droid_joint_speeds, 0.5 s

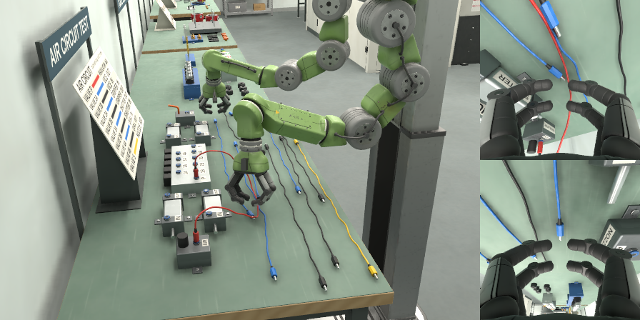R joints 31 -4 52 55 18 -113 6, 460 -517 49, -1 -37 -93, 100 -4 0, 20, tips 18 -18 130, 18 18 131, -18 17 131, -18 -18 131. L joints -1 -24 53 82 37 -135 14, 444 249 49, 7 23 -97, -84 54 6, 20, tips 18 18 130, 18 -18 130, -18 -18 131, -18 18 131. Torso joints 764. Base. Camera 613 1318 709, -12 -89 -44, -99 15 -4

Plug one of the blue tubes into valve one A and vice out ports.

[-0.01, 0.00, 0.00, 0.03, 0.00, -0.02, -0.01, 0.84, 0.000, 0.000, 0.000, 0.000, 0.000, 0.000, 0.000, 0.000, 0.000, 0.000, 0.000, 0.000, 0.17, 0.11, 0.03, -0.10, 0.45, -0.19, -0.88, 0.84, 0.000, 0.000, 0.000, 0.000, 0.000, 0.000, 0.000, 0.000, 0.000, 0.000, 0.000, 0.000, -0.007, 0.000, 0.000, 0.000]
